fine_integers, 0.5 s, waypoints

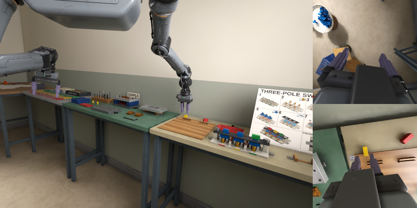R 560 -463 54, 14 -10 -98, -52 -85 1, 30. L 314 357 177, 10 20 -97, 38 -91 -15, 94. Base. Camera -573 -210 334, 98 -4 -21, -3 -100 5
56000,-46289,5402,29545,-8349,2571,3012,31406,35741,17689,-28978,-5618,-2089,9400,0,0,0

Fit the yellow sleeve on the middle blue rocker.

56327,-46696,5037,29371,-8559,2550,3011,31405,35760,17695,-28976,-5618,-2090,9400,-2,5,-1
